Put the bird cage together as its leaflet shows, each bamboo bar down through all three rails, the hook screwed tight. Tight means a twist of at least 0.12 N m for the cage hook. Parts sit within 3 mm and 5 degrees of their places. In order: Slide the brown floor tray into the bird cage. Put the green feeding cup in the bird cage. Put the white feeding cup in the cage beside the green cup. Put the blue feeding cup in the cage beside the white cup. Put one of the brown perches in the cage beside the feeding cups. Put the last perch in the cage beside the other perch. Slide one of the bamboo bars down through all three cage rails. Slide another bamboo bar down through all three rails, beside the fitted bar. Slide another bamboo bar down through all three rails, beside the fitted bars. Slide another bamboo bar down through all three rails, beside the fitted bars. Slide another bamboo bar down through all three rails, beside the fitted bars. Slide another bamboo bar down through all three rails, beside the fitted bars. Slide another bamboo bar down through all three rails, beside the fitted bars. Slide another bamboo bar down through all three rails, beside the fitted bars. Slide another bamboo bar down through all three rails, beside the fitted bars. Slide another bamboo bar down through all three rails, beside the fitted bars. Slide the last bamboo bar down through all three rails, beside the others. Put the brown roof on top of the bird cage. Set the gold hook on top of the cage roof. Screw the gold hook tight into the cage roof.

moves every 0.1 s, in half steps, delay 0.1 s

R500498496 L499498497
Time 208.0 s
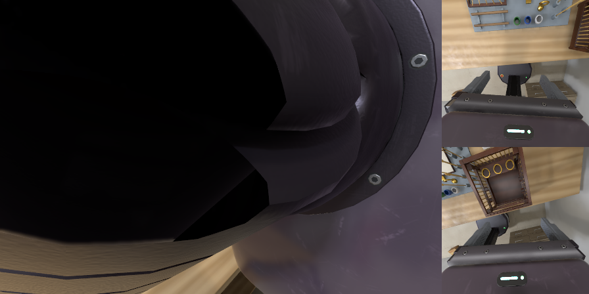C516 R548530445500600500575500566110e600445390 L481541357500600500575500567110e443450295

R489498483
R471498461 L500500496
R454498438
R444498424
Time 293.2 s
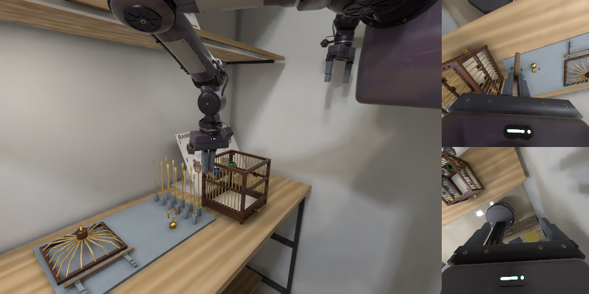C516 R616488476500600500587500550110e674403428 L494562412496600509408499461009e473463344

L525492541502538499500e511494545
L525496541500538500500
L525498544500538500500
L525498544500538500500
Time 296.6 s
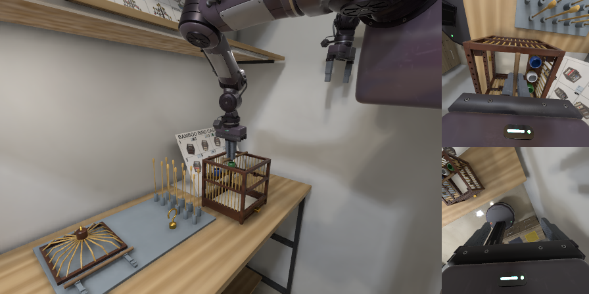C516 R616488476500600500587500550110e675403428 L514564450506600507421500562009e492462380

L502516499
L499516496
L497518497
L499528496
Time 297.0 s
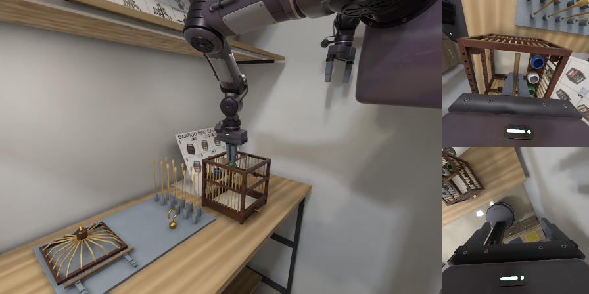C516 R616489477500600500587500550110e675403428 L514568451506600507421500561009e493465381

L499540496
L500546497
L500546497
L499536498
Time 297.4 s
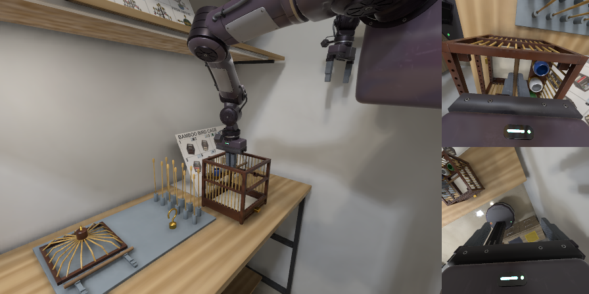C516 R616489477500600500587500550110e675403428 L514578451506600507421500561009e496471383

L499524496
L499516496
L499516496
L499516496
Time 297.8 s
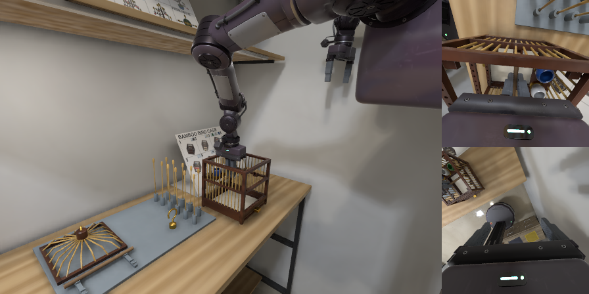C516 R616488476500600500587500550110e675403428 L514583451506600507421500561009e497474383

L500516497
L500510497
hold
hold
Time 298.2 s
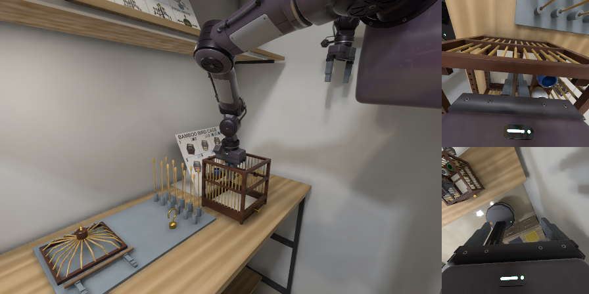C516 R616489476500600500587500550110e675403428 L514586451506600508421500561009e498475384

L500498497500500500509
hold
hold
L499498496
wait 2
L500492497
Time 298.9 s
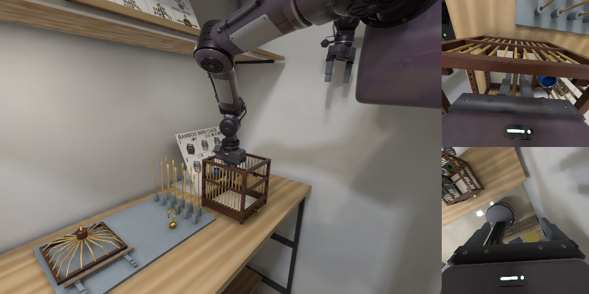C516 R616489477500600500587500550110e675403428 L514586451506600508421500561018e498475384

L500468497
L500442497
L499424496
L499416496500500500508
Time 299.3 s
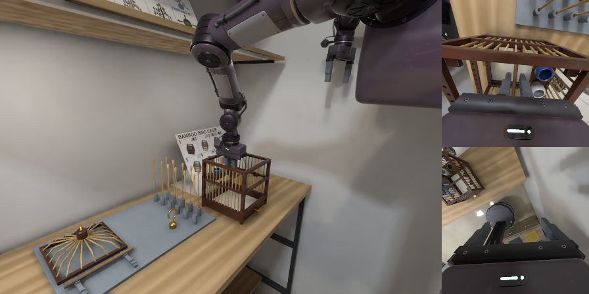C516 R616489477500600500587500550110e675403428 L514577451506600508421500561018e494468382

L499410493
L496414483e480448488
L484440449
L471470413
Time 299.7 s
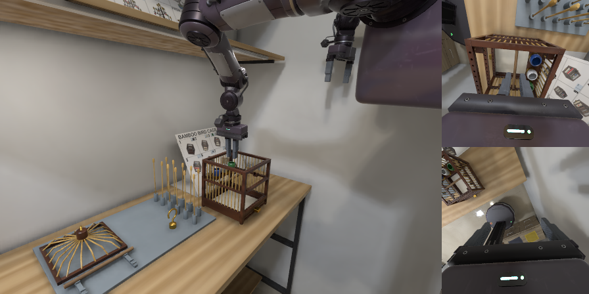C516 R617489477500600500587500550110e675403428 L513558448505600508421499561026e487458375

L461492398499502498500
L454504398
L447514406
L438524414
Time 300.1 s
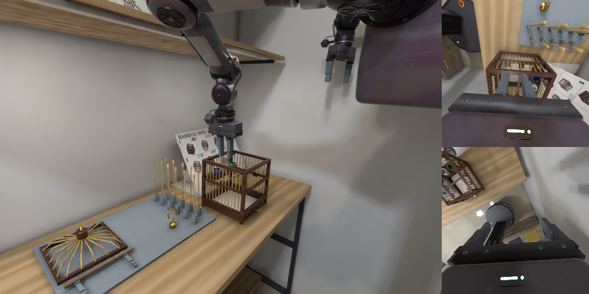C516 R616488476500600500587500550110e675403428 L504557427506600508421500562026e476456356

L432530422500502500500
L428534430
L425536432
L423538436
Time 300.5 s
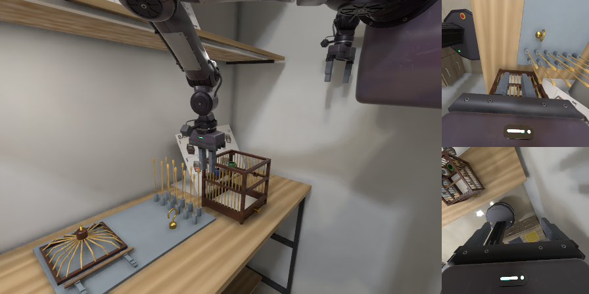C516 R616488476500600500587500550110e674403428 L489564410506600508422500562026e472458339

L421540440e495508465
L421542440500502500500e497506474
L421540443
L421540440
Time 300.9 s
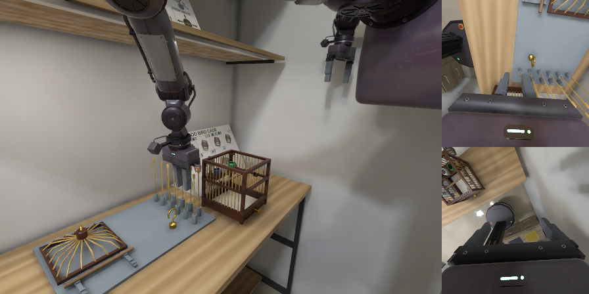C516 R616488476500600500587500550110e674403428 L471574397507600507422500563026e471460331

L422540442
L422542442
L421540443
L421540443
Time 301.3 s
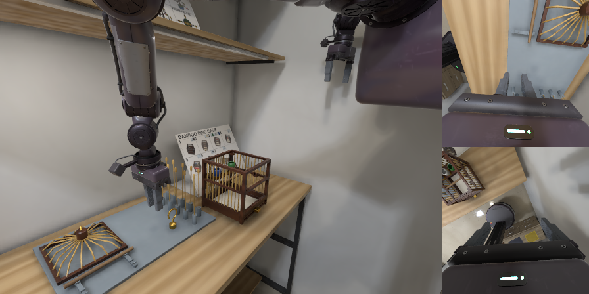C516 R616488476500600500587500550110e674403428 L453583385507599508422500563026e472464328

L422540442498502501500
L425538445
L433534452501502502500
L445528457
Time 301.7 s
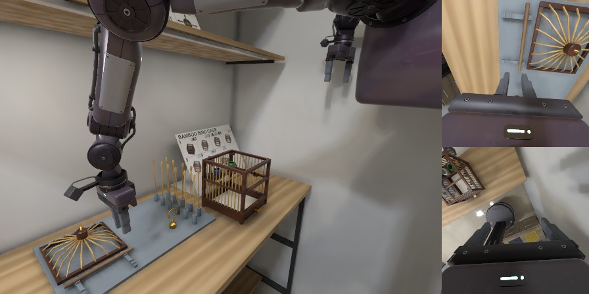C516 R616488476500600500587500550110e674403428 L435593372507600507423501564026e473471332

L462518469
L477510480
L490504490
hold
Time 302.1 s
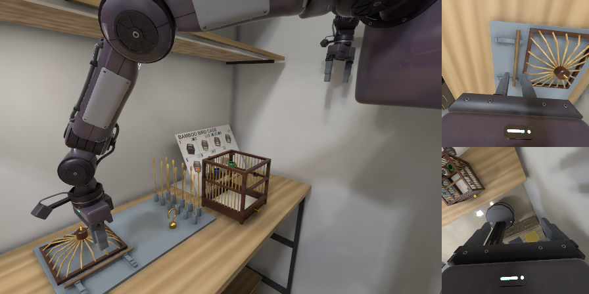C516 R616488476500600500587500550110e674403428 L427597366507600507423500564026e474475334

hold
hold
hold
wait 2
L506496501
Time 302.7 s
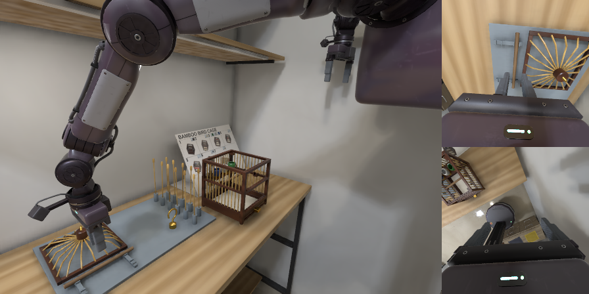C516 R616488476500600500587500550110e674403428 L427597366506600507423500564026e474475334

hold
hold
hold
L504520499
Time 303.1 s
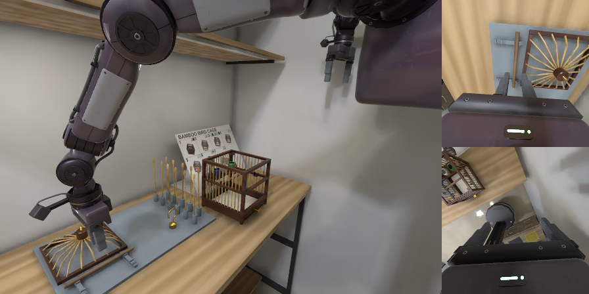C516 R616488476500600500587500550110e674403428 L427597367506600507423500564026e474475334

L504544499500498500500
L504552499
L503546497
L504536499
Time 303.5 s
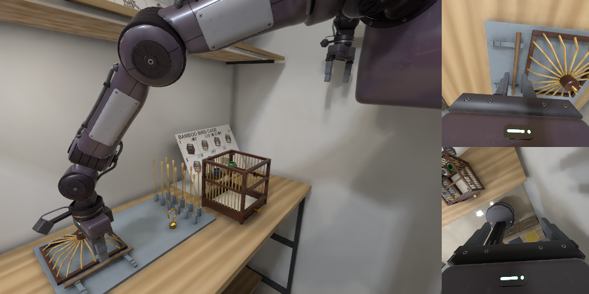C516 R616488476500600500587500550110e674403428 L427608366507600507423501564026e478486340

L504524499501498502500
L503512497
L503506497
hold
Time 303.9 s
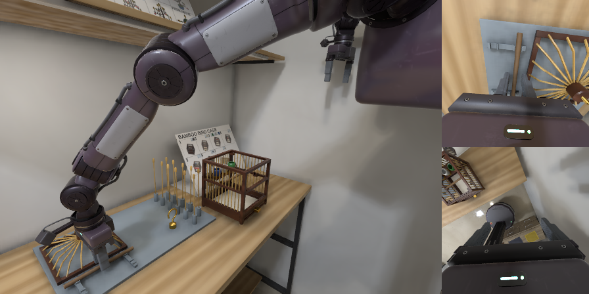C516 R616488476500600500587500550110e674403428 L427612366506599508422500563026e481491342

hold
hold
L504498499500500500481
hold
hold
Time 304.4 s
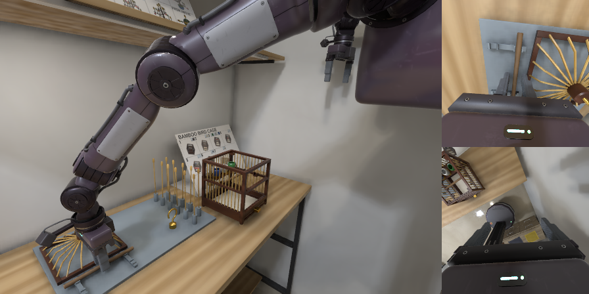C516 R616488476500600500587500550110e674403428 L428612367506599508422500563026e481491342

hold
hold
hold
L502484499
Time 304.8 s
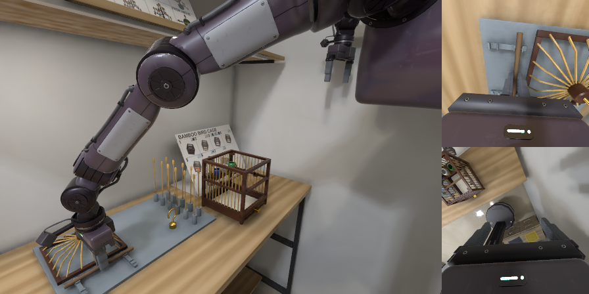C516 R616488476500600500587500550110e674403428 L428612367506599508422500563009e481491342

L502464499500500500497
L503442497
L503428497
L504430499
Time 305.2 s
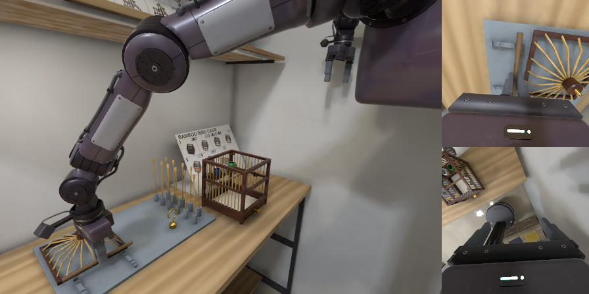C516 R616488476500600500587500550110e674403428 L427603366506599508422500563009e475479336

L506444498
L504464499
L503484500
hold
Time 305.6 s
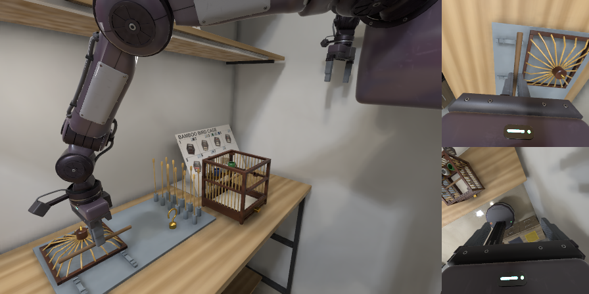C516 R616488476500600500587500550110e674403428 L428593366506599508422500563009e473472332

hold
hold
L521488506
L539476517
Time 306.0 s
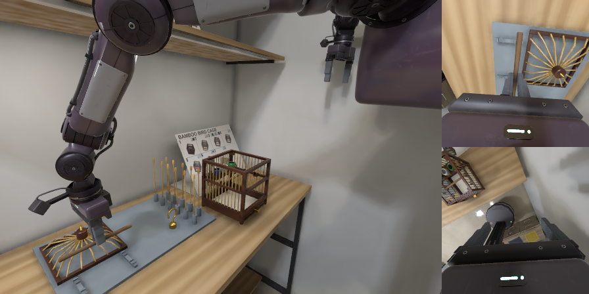C516 R616488476500600500587500550110e674403428 L428593367507599508422500563009e473471331

L562464529
L579458537
L587454541
L589452544
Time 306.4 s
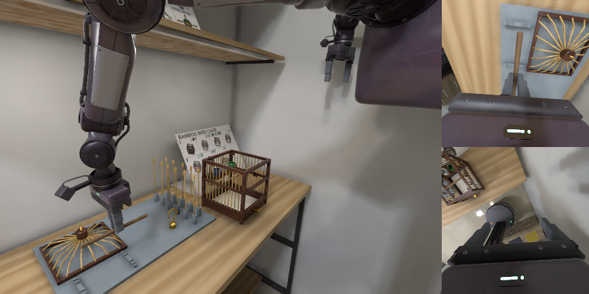C516 R616488476500600500587500550110e674403428 L442586374506600508422500563009e472464323

L589452544
L588454542500498500500
L588454542
L588456545
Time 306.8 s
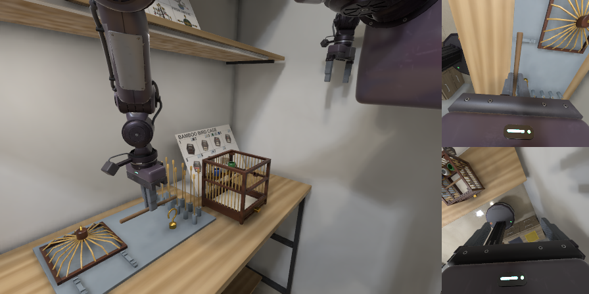C516 R616488476500600500587500550110e674403428 L461575384506600508422499562009e472460320

L589458549
L587462553
L585466557
L583470562
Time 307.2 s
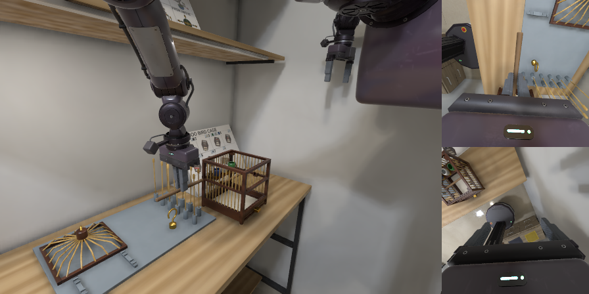C516 R616488476500600500587500550110e674403428 L480567395506600508422499562009e471459327

L581474566
L578480568499498498500
L576486572
L573488578e522502598
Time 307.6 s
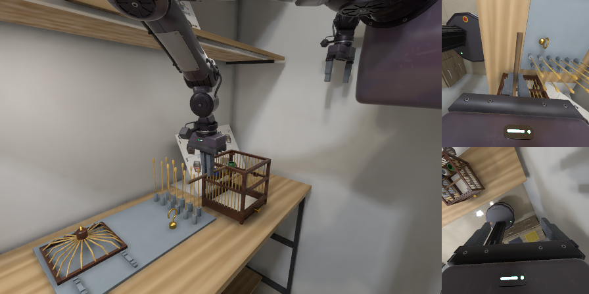C516 R616488476500600500587500550110e674403428 L498562410506600507421500562009e473460344

L570492580e529502597
L568496581e538508598
L568500581e544512593
L565498581e550510588
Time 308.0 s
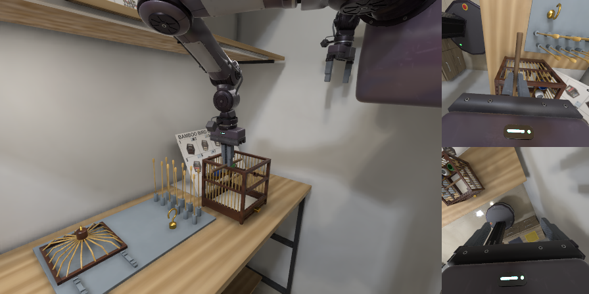C516 R616489476500600500587500550110e674403428 L513561429506600507421501562009e481461365

L557500574503498500500e551508577
L553502565e552500568
L538508544
L520512525
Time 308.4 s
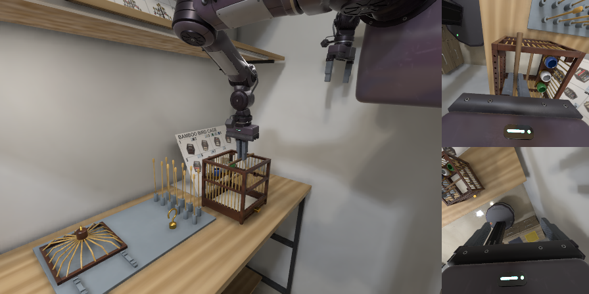C516 R617489477500600500587500550110e675403428 L526561445506600508421500561009e491462380

L506508508
hold
L497498497
hold
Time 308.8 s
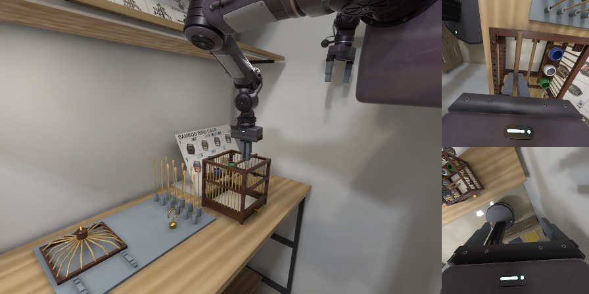C516 R616488476500600500587500550110e675402428 L527563447506599508421500561009e493463381

hold
hold
L499500496
L496500495
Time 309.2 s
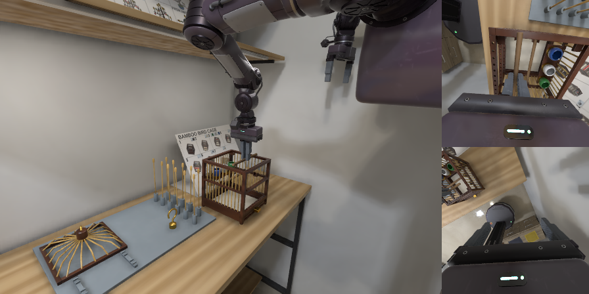C516 R617489477500600500587500550110e675403428 L527563447506599508421500561009e493463381

hold
hold
hold
hold
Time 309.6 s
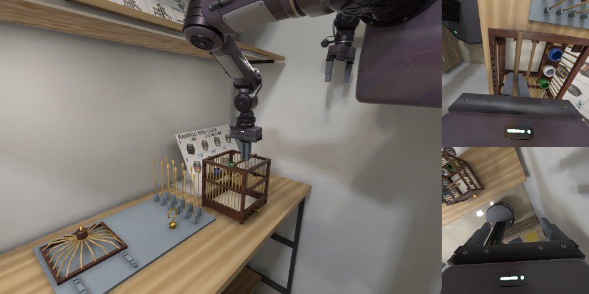C516 R616489477500600500587500550110e675403428 L527563447506599508421500561009e492463381

hold
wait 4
L507502505
L514504512502500499500
L512510508
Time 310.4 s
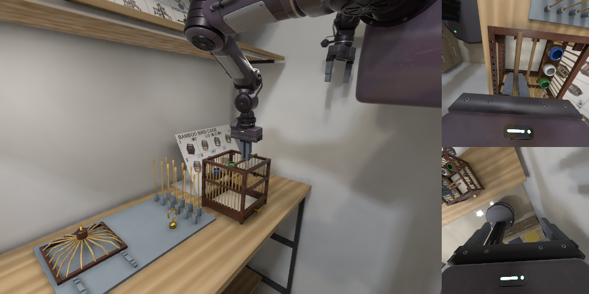C516 R616488476500600500587500550110e675403428 L528564449507599508421500561009e494464382

L504516502
L500518497
L499518496
L499526496
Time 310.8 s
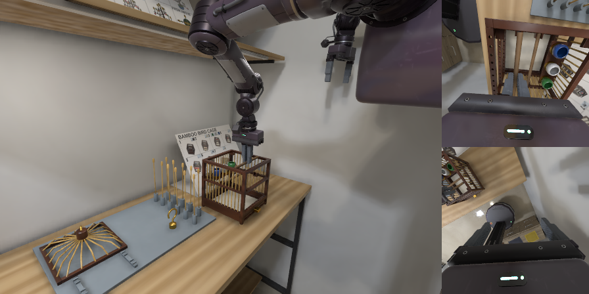C516 R617489477500600500587500550110e675403428 L529568450507599509421500561009e495466383

L499536496
L500546497
L499550498
L499540496
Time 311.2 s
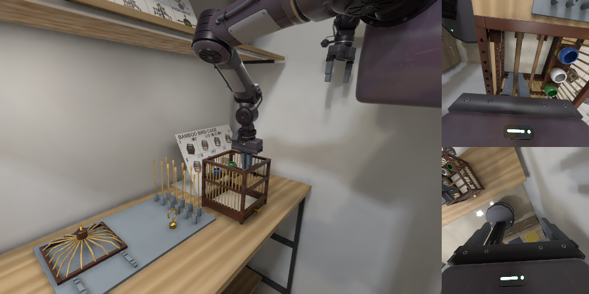C516 R617489477500600500587500550110e675403428 L529578449507599508421500561009e498471384

L499524496
L499518496
L499516496
L499516496
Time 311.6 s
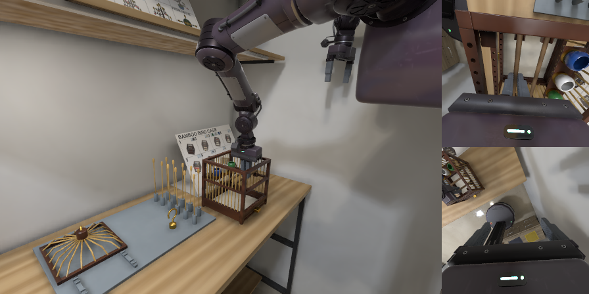C516 R616489476500600500587500550110e675403428 L529583449507599509421500561009e499474385

L499516498
L500510497
hold
hold
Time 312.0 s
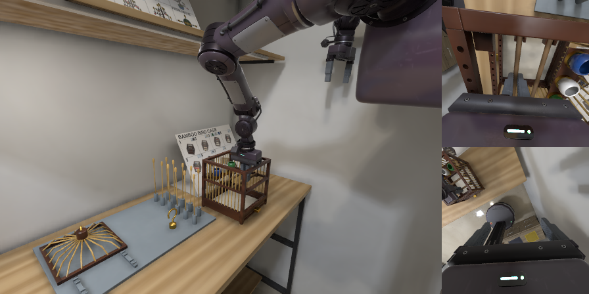C516 R616489477500600500587500550110e675403428 L529586449507599509421500561009e500476385

hold
hold
L500498497500500500509
hold
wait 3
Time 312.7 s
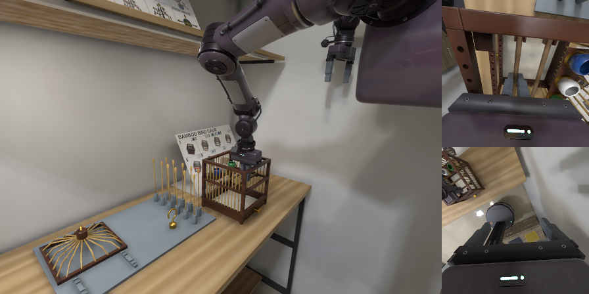C516 R617489477500600500587500550110e675403428 L529586449507599509421500561018e500476385

hold
L497494497
L497470497
L500444497
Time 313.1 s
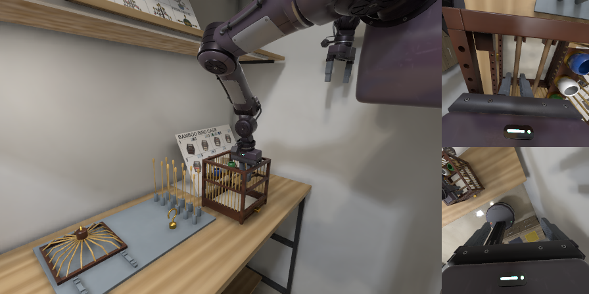C516 R616489477500600500587500550110e675403428 L529583449507599509421500561018e499474385

L500426497
L499418496500500500506
L500410497
L500408497
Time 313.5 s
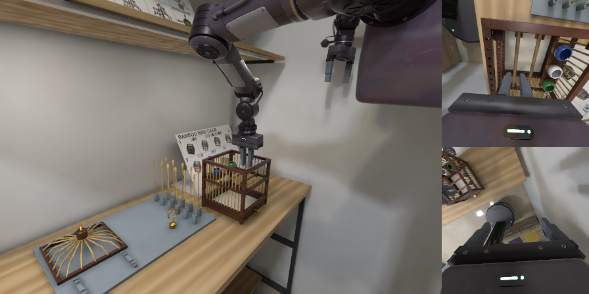C516 R616489476500600500587500550110e675403428 L529568449506599509421500561018e495467383

L499402498
L500402497
L499418496
L499440496
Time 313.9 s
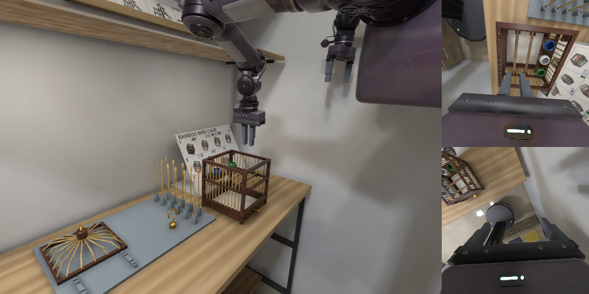C516 R617489477500600500587500550110e675403428 L529545449506599509421500561020e491454380

L500468497
hold
hold
hold
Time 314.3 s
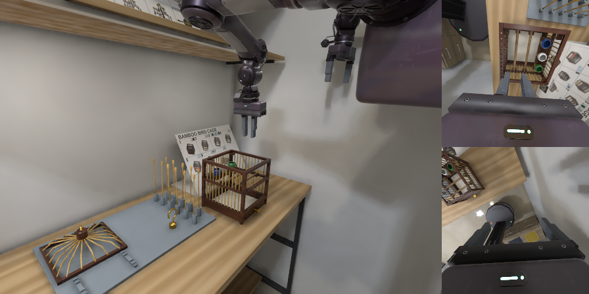C516 R616489477500600500587500550110e675403428 L529541450507599509421500561024e491453380

L499498496
hold
hold
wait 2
L497502497500496497500
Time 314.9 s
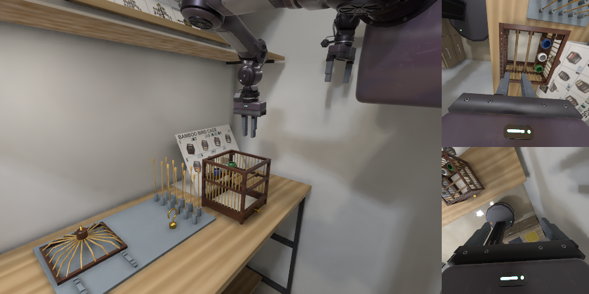C516 R617488476500600500587500550110e675403428 L529541450507599509421500561024e491452380

L498504494501488494500e497500497
L497508493500480490500
L495510494500472487500
L492514491499462483500e484520480
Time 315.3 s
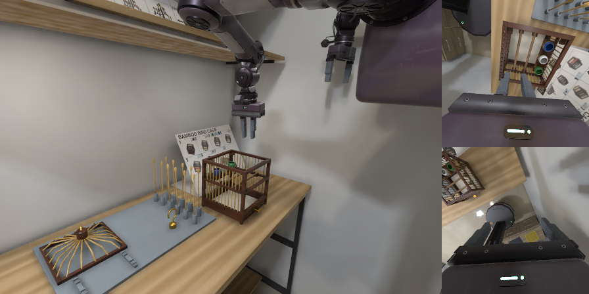C516 R617489477500600500587500550110e675402428 L528543449512599510413506549024e489454378

L491514489498454478500e479518474
L488516489497448477500e478524469
L486516488497442474500e474522462
L483518485495436471500e473526460
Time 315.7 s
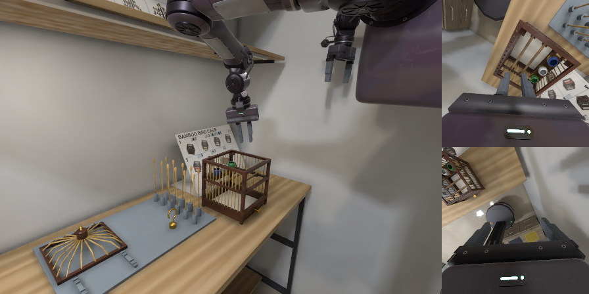C516 R616489477500600500587500550110e675403428 L526547447524596515403523511024e483459370

L479518484491430469500e475530456
L475518482488426466500e475528450
L469516481488422463500e475530443
L464514480485422463500e479526435
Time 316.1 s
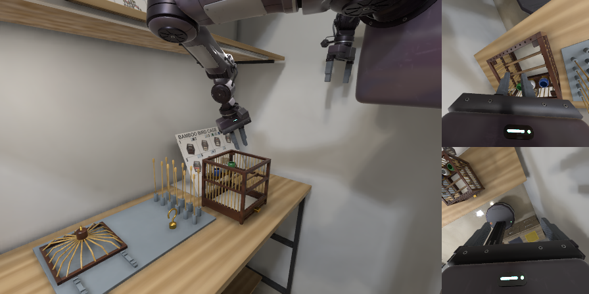C516 R616489476500600500587500550110e675403428 L520551444537589525422545456024e477465357

L460514476483422460500e481522438
L457512473483420460500e483516434
L453510471482422458500e487516433
L449506469482424458500e492516432
